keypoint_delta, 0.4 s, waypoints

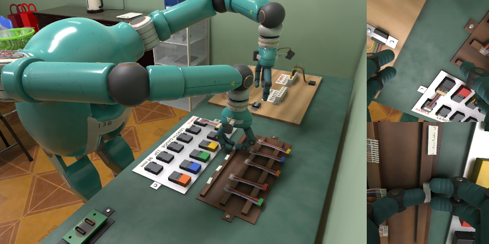R 135 525 663, 0 100 -1, -91 0 41, 4, tips 0 -11 129, 12 10 131, -12 10 131. L 248 403 821, 0 100 -1, -8 -1 -100, 79, tips 0 49 145, 12 -48 146, -12 -48 146. Base. Camera 532, -2 54 84, 100 4 0

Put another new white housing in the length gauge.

R498492502496500502504500498t500502498i500498498m500498498 L500499499500499496501500505t500500500i500500500m500500500 B500501500
